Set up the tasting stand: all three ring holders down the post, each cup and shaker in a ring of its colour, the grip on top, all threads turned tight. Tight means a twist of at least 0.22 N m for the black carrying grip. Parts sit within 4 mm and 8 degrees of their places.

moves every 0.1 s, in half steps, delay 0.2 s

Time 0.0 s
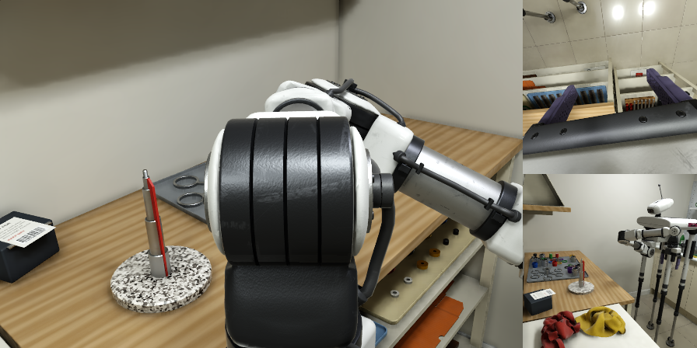C525 R502586296500600500440500420110e518548383

hold
R500494500
R500480500e500482500
R500464500e500464500
R500452500e500452500
R500450500e501452499
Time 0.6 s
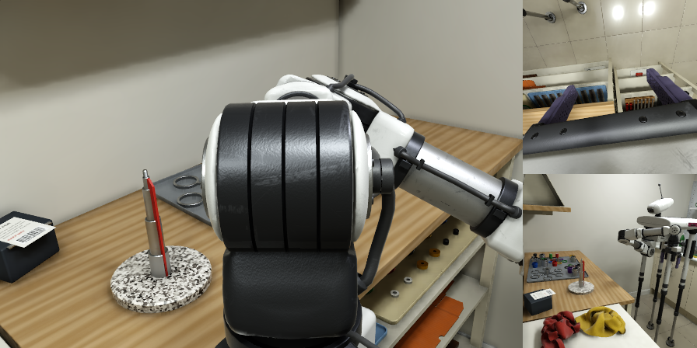C525 R502583296500600500440500420110e518547383

R500452500e501456499
R500462500e500462500
R500476500e497468503
hold
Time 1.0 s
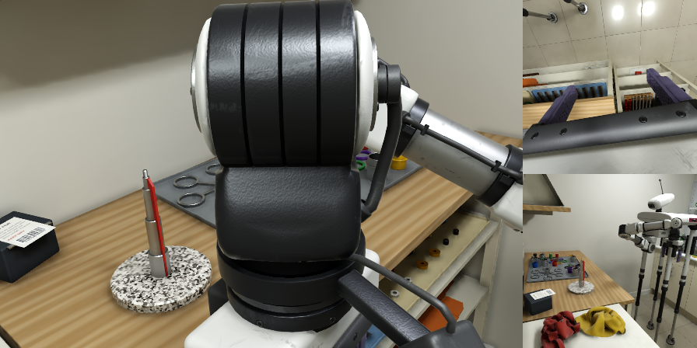C525 R502573296500600500440500420110e518537383

hold
hold
hold
hold
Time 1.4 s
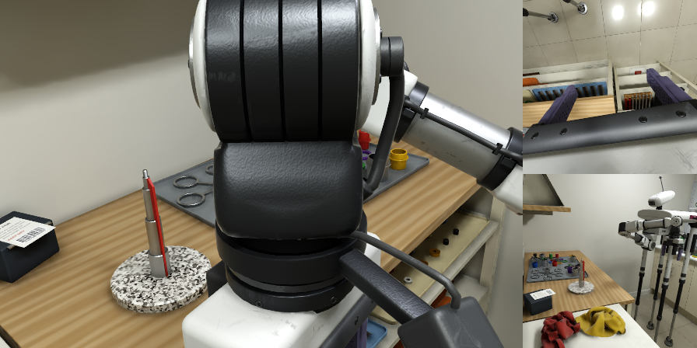C525 R502571296500600500440500420110e518533383

B501499500
B503495499
B507490498
B512484496
B516479495
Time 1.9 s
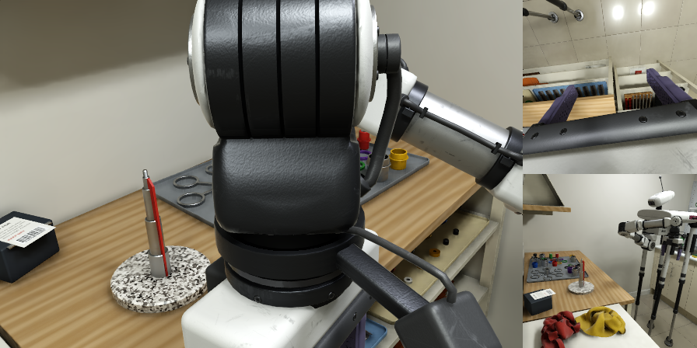C525 R502571298500600500440500420110e518533384

B519473494
B522469493
B524465492
B527463492
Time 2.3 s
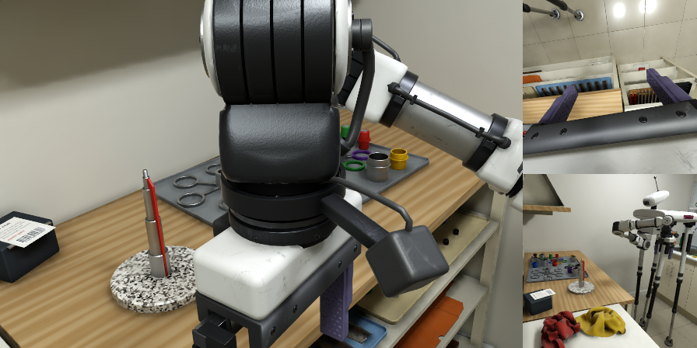C525 R502571311500600500439500421110e519533396

B529460491
B530458491
B531456490
B532455490
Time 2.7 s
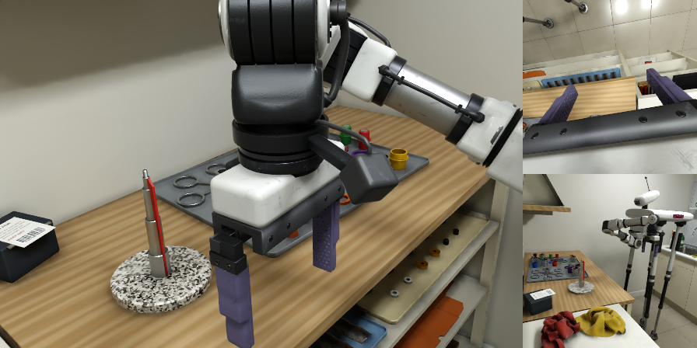C525 R503571335500600500437500423110e522533418

B532455490
B531457491
B529458491
B528461491
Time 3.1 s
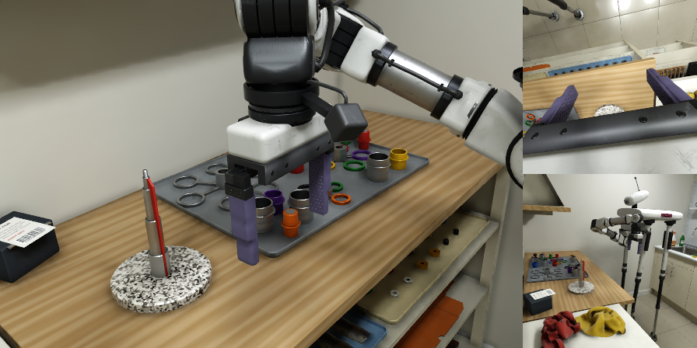C525 R504571362500600500434500424110e525533444

B526463492
B524467493
B521471493
B518476494
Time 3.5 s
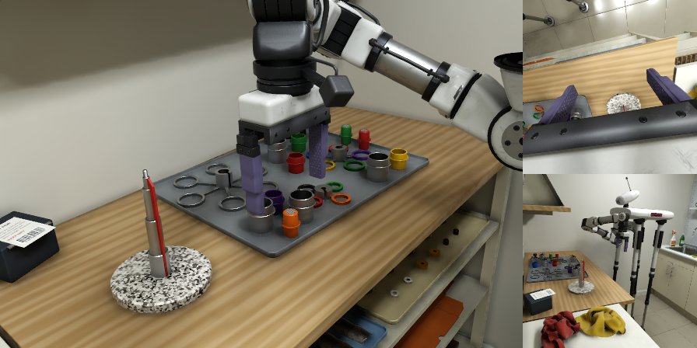C525 R506571383500600500433500426110e529533467

B514480496
B510486497
B506491498
hold
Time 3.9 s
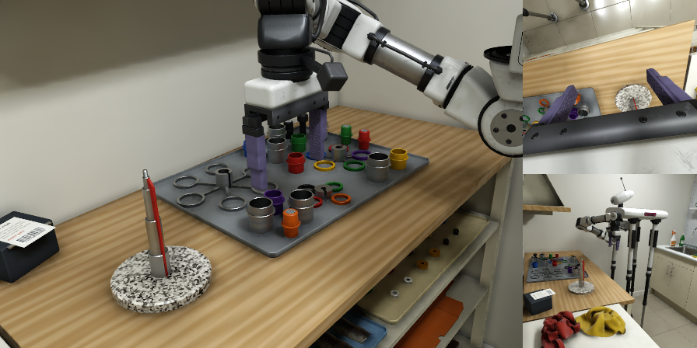C525 R507571399500600500432500427110e532533482

hold
hold
hold
hold
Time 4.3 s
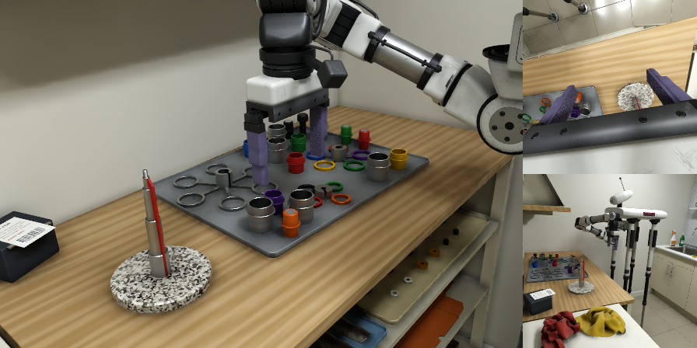C525 R507571401500600500431500427110e533533485

R493510525502502501500
R485520552503506502500
R477528578507512508500
R471534595510516510500
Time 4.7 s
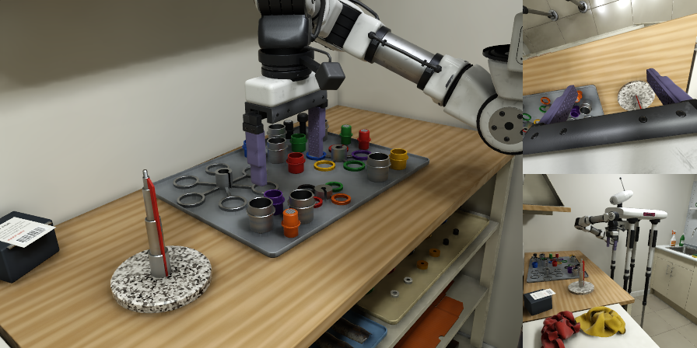C525 R506572404499600501431500428110e533533486

R469536601513518510500
R470538603514518511491
R470538603514520511500
R470536603514520511479
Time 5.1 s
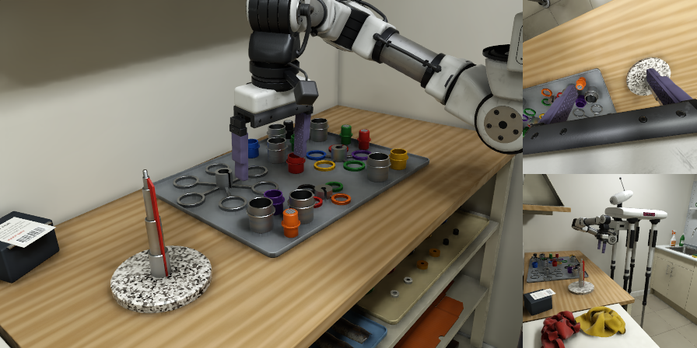C525 R500579424493599508423500436110e541536498

R470536603515518510500
R472536603515518510466
R472536603517520508500
R471536605517520508484
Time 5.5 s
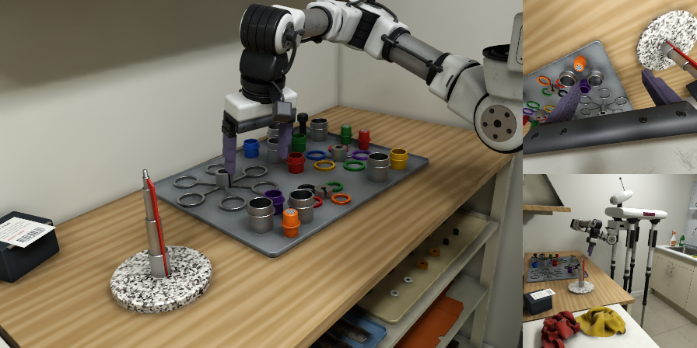C525 R494587445488597519415500447088e550538508

R470536603515518507500
R471536602515518507493
R472536603517520508500
R471536605517520508500
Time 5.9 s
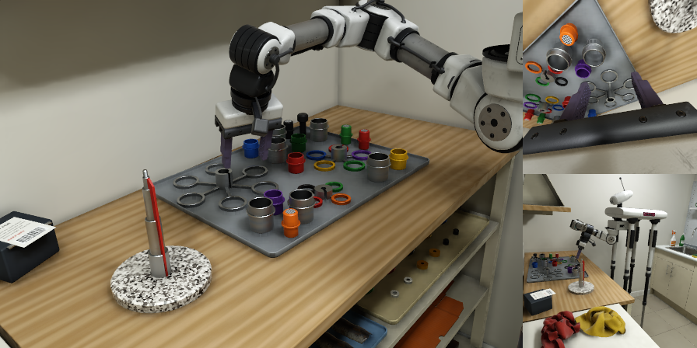C525 R488595467486594532409500459059e557540514

R472536603516518505500
R472536603516518505500
R472536603516520505500e502518507
R472534603518520504500e496520505
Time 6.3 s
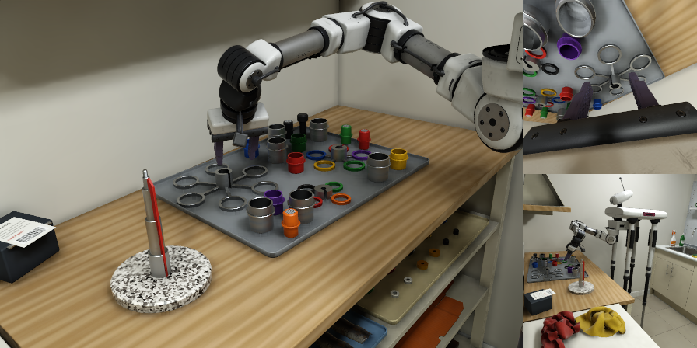C525 R482602489488589544404500472058e561542517

R474534601518518504500e493520502
R473534599518518504500
R477532591516516502500
R479528578512512501500
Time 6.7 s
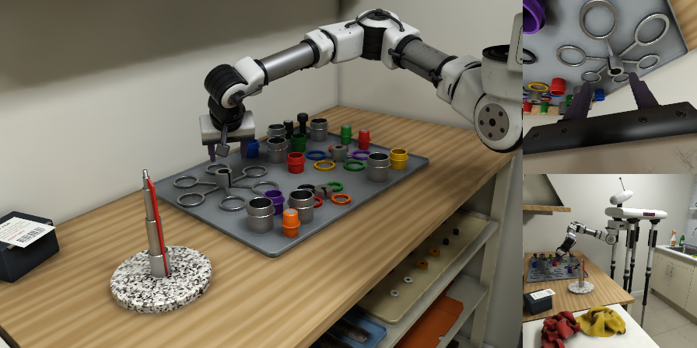C525 R476610511492582556401500486058e561545518

R483520558507508501500
R487514539
R494508518502500501500
R498502506
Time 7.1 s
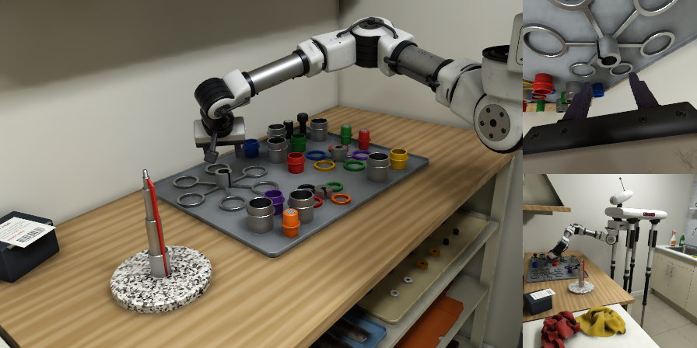C525 R472615526497578562400501494058e558549518

hold
hold
hold
R500500500
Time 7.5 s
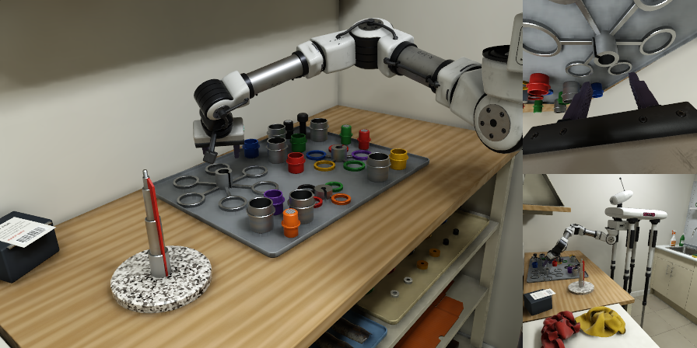C525 R472616527496578563400500494058e558550518

R500510500
R500528503
R499542504
R498548503
R500544500
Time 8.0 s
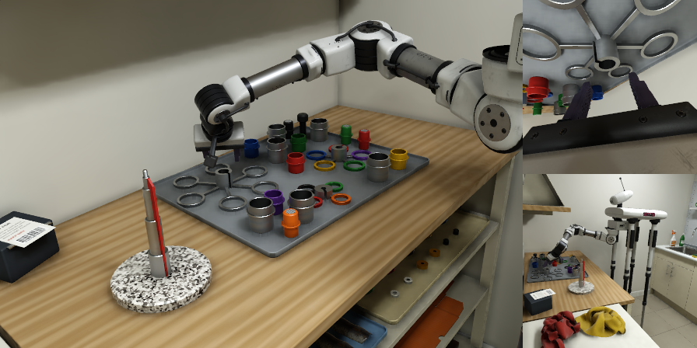C525 R472618528496578563400500494058e558551518

R500538500
R500532500
R500528500
R498518499500500500471
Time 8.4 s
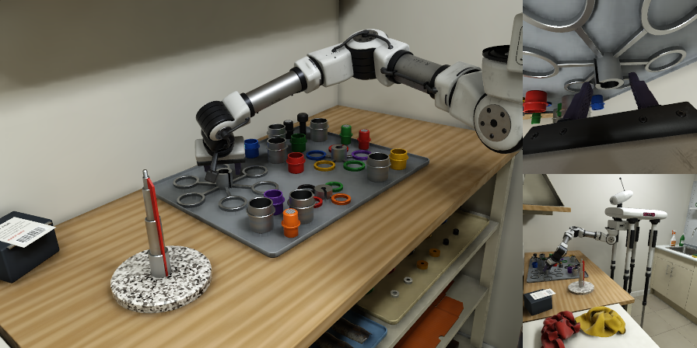C525 R472627528496578563400500494058e557556518

R500512500
hold
hold
hold
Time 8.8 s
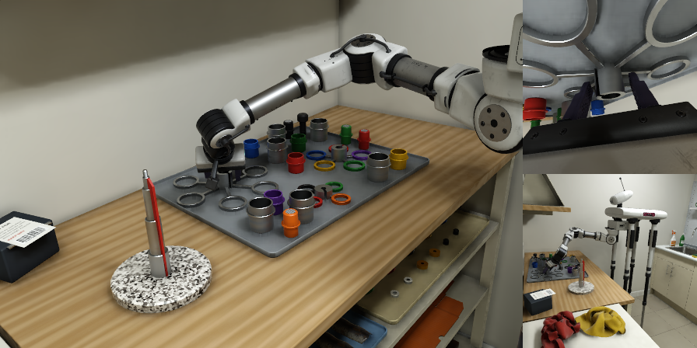C525 R472631528496578563400500494058e556558518

hold
hold
hold
R500472497
R502442494
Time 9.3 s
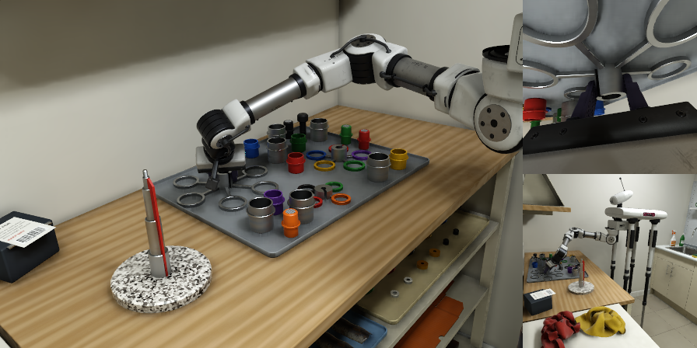C525 R472632528496578563400500494041e556558518

R502414484e513458500
R504404470e508458496
R506404451e503452490
R509412433
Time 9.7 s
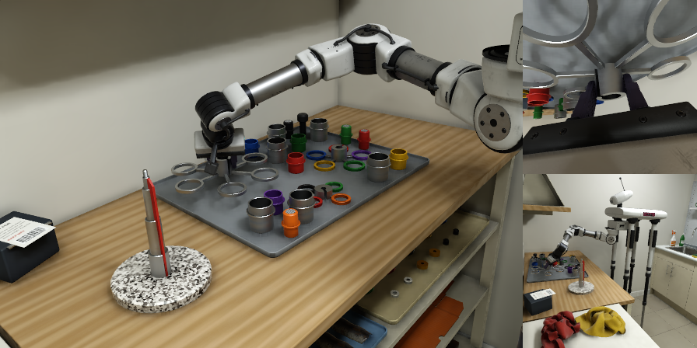C525 R472622526496578563400500494041e557553518

R510420419
R511428409
R511436402
R512440400
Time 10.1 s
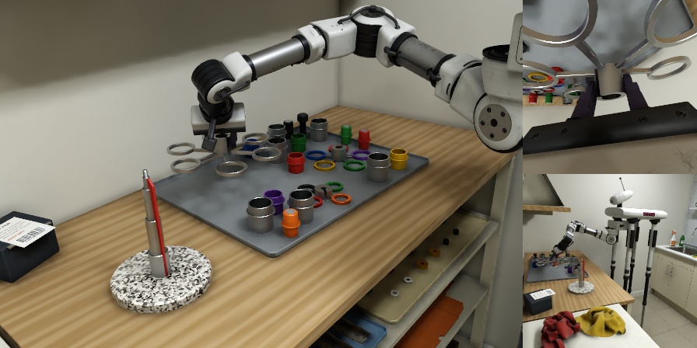C525 R474601511496578563400500494041e557543515

R512440400
R512438400
R511440399500502500500
R505442397
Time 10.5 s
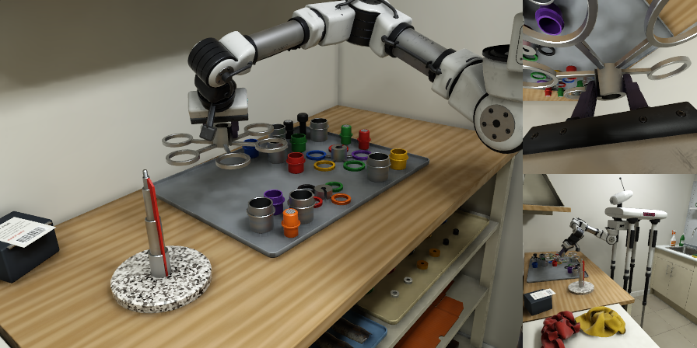C525 R477589491496578563400500494041e552536508

R495448397e452484444
R482454400e448484434
R463468408e448482424
R447480415e447486415
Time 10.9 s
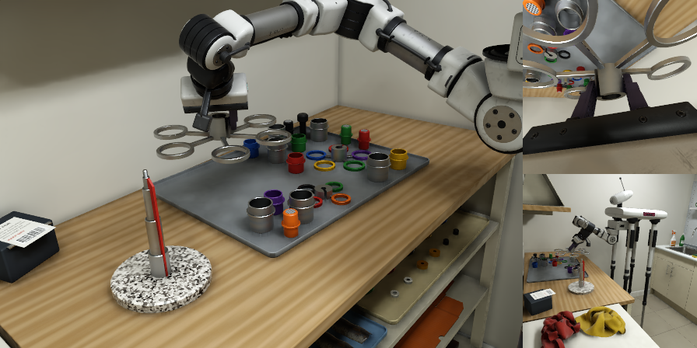C525 R477577470497578563400500495041e544530498

R432492418500500500500e442500409
R422500421e441512403
R423502427e446518404
R431502436e457520410
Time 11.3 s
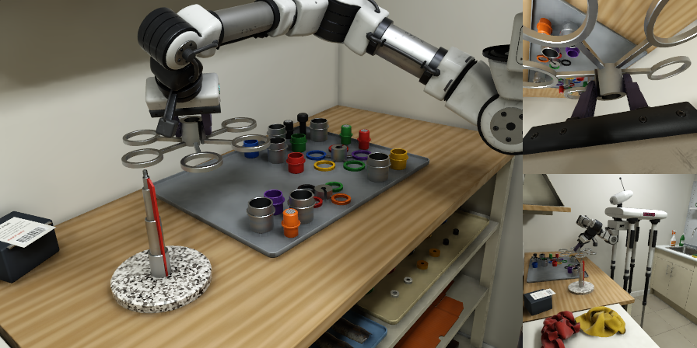C525 R465573452498578563400500496041e533528481

R449502452500500500500e470516428
R465502467
R481502485
hold
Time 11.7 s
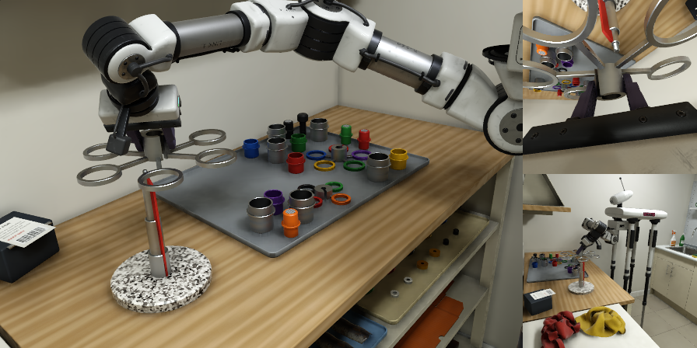C525 R452574440498578563400501496041e523532462

hold
hold
R494498488
R489498479499502502500
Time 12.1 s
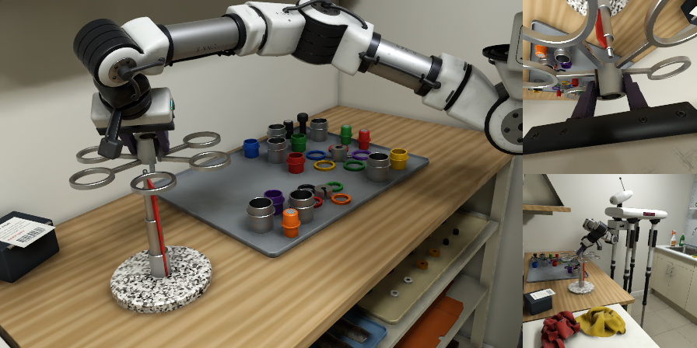C525 R451574438498578563400500496041e522533459

R489502476
R492504484
R496510492
R498514499
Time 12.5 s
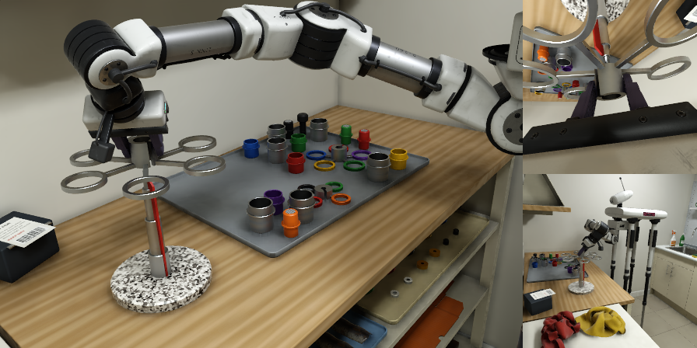C525 R449574435498578562400500497041e521534455

R500516500
R500516500
hold
hold
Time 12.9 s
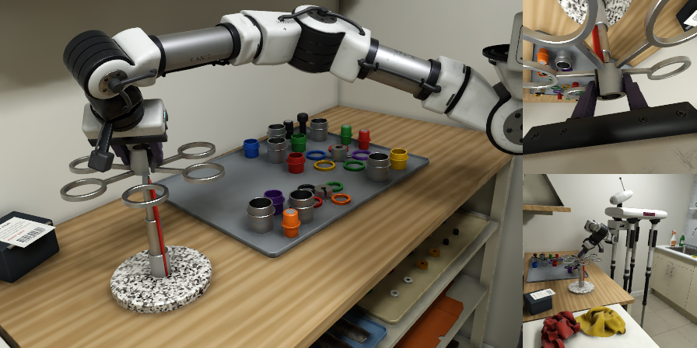C525 R449578434498578562400500497041e520535454

hold
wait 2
R500508500
R500518500
R500524500
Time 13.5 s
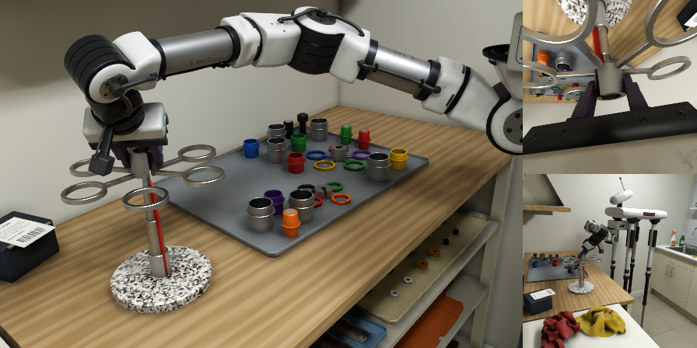C525 R449578434498578562400500497041e520536454

R500522500
R500528500
R500536500
R498548499
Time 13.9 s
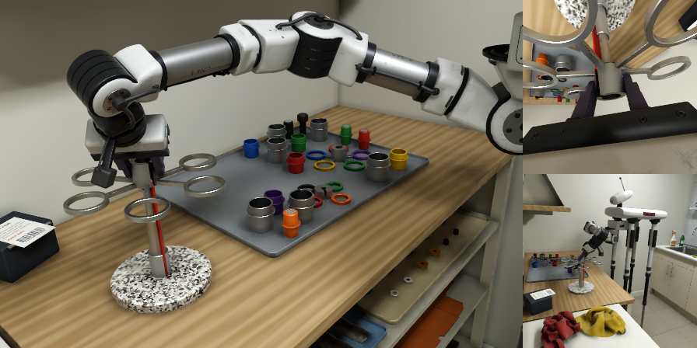C525 R449583434498578563400500497041e520538455

R498554499
R500550500
R500536500500502500500
R501518498
